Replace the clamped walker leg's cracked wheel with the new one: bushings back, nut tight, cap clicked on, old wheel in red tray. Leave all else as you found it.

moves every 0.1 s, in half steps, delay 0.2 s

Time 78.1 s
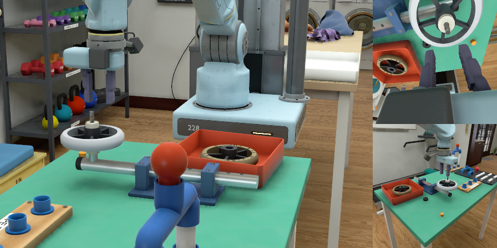C515 R472572535500600500404500527039e504490602

R561568546e528484509
R550580536e519502493
R538586526e511516481
R523580516e502524475
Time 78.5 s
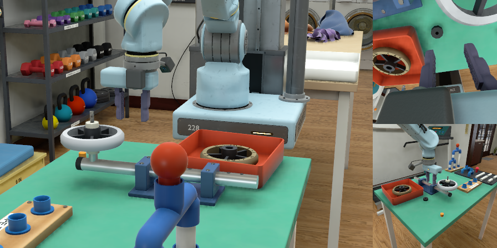C515 R483585544500600500404500527039e511487603

R512566508e497526476
R503548502e494522479
R502530501e494516487
R499516502e497508493
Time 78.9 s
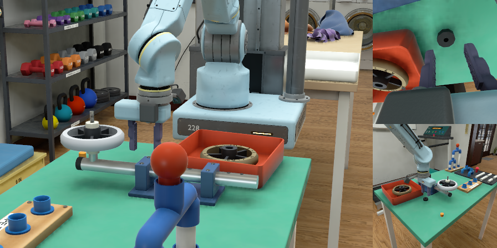C515 R487600546500600500404500527039e511492598

Re499502497
hold
hold
R500516500
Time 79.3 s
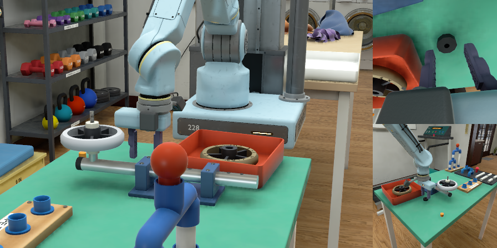C515 R487602546500600500404500527039e510493598

R500530500
R500528500
R497518501500500500494
hold
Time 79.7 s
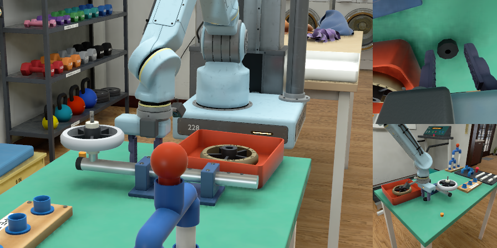C515 R486607546500600500404500527039e510495595

R497502501
R497500501500500500467
hold
hold
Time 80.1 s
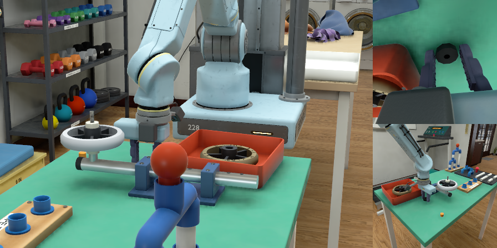C515 R486608546500600500404500527029e509496595

hold
hold
hold
R500486500
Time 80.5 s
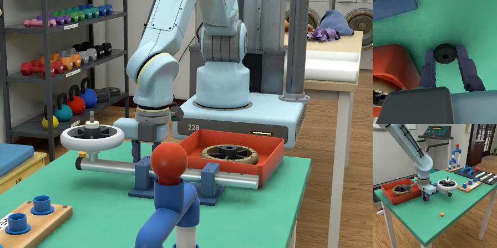C515 R486608546500600500404500527028e509496595

R500468500
R497450501
R495438497500492500500
R492430494501454498500
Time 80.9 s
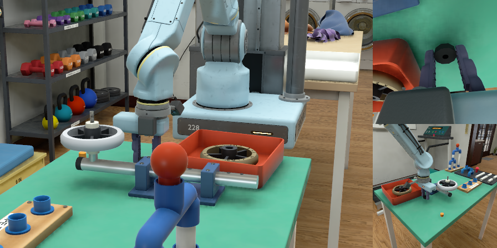C515 R485600546500600500404500526028e510492598

R486424493501416498500
R478426490500402500500
R472428484498398499500
R466436482501400498500
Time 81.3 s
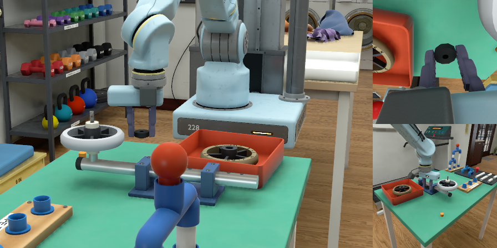C515 R482583544500600500406500466028e505486606

R458442479500404500500
R456452476500408500500
R453460473500410500500
R450466471501410498500
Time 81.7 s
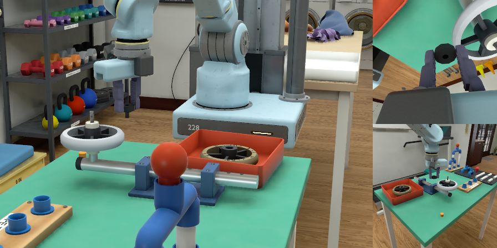C515 R473571539500600500451500413028e496486610

R447476472501412498500e443534496
R445484471498412499500e425544501
R450498474498408499500e416554504
R461508479500406500500e418558503
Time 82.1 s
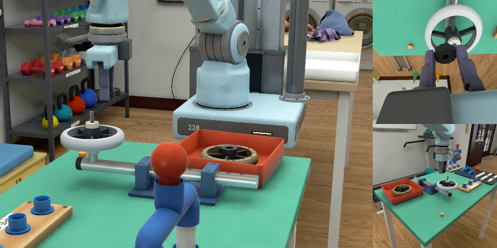C515 R463567533500600500508500400028e483493609

R476518486500434500500e441546502
R492520494500474500500e470526502
R501516498500494500500
R503512499
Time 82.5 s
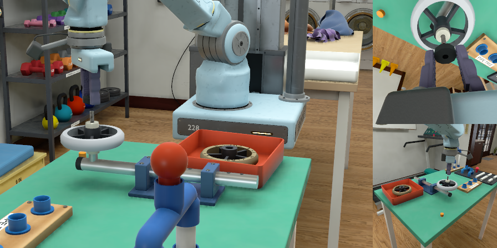C515 R457569530500600500552500415028e470502609

hold
hold
R500500500
hold
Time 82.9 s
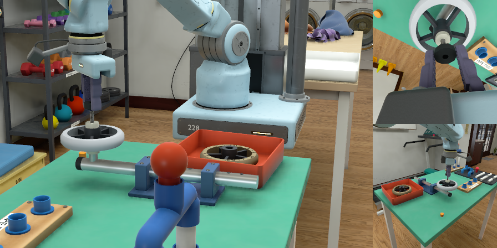C515 R457571530500600500553500415028e470503609

hold
R500502500
R501506498
R501506498
R502504501
R501506503
R499506502
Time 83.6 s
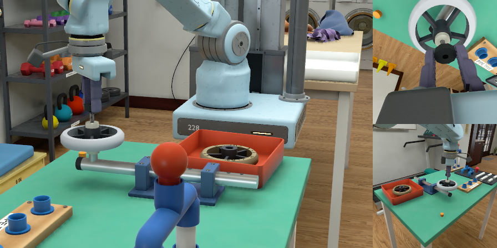C515 R458572530500600500553500415028e470503609

R498508499
R501510498
R503508499
R500510500
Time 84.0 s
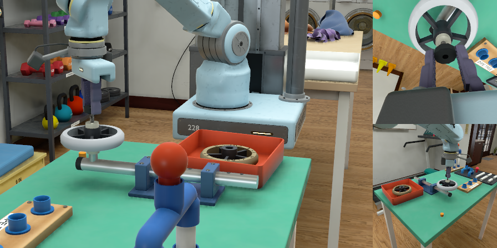C515 R457573530500600500553500415028e469504609

R500512500
R500512500
R501512498
R501510498
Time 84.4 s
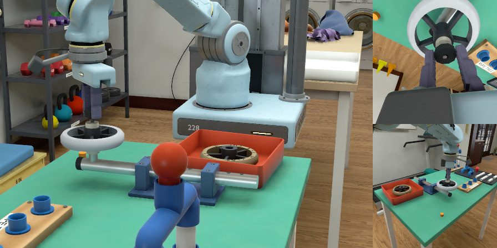C515 R457576530500600500553500415028e469504609

R501506498
R501504498
hold
hold
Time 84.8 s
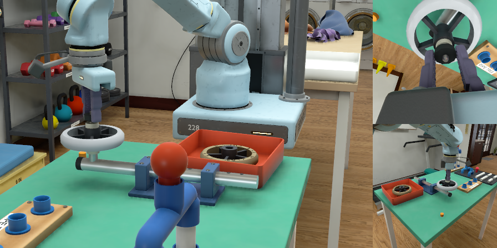C515 R457577531500600500553500415028e469505609

R506504502500542500500e518488495
R511504502500582500500
R512504501500600500500
R513504499500602500500
R512504496500602500500
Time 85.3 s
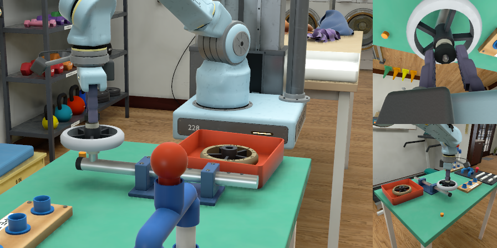C515 R459577531500600500497500400028e473502608

R513504494500604500500
R512504493500604500500
R509504489500606500500
R508504488502606501500
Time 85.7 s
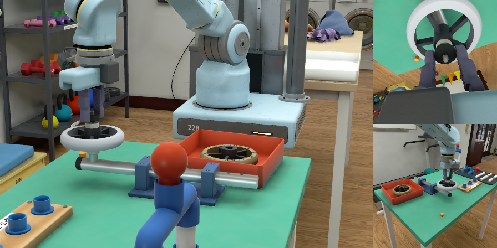C515 R462577530500600500428500430028e478499606

R506504487502610501500
R504504486500608500500
R500504486500610500500
R497504486502612501500
